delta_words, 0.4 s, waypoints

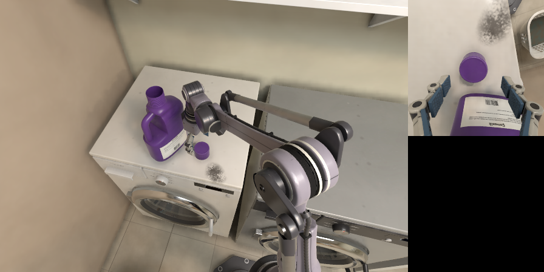R -35 651 435, 2 100 -1, -56 0 -83, 84. Camera 729, -2 82 58, 100 3 0

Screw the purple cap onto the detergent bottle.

R down 5 away 1 tipaway 0
